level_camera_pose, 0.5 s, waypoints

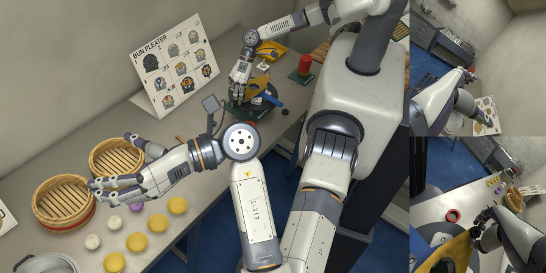R 196 1087 1232, 0 100 0, -41 0 -91, 34, tips 15 22 125, 24 71 126, 6 71 125, -10 40 66, -22 39 60. L -136 553 440, -90 22 37, 37 -4 93, 96, tips 15 12 123, 21 -106 124, 4 -106 125, -13 -107 122, -28 -104 102. Base. Camera 1220, 3 74 67, 100 -4 0
R549772558500600500459500409034t500500500i500500500m500500500r500500500l500500500 L466638360410522537537496593096t500500500i500500500m500500500r500500500l500500500 B500500500

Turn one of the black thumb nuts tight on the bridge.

R549772558500600500564500423035l501500499
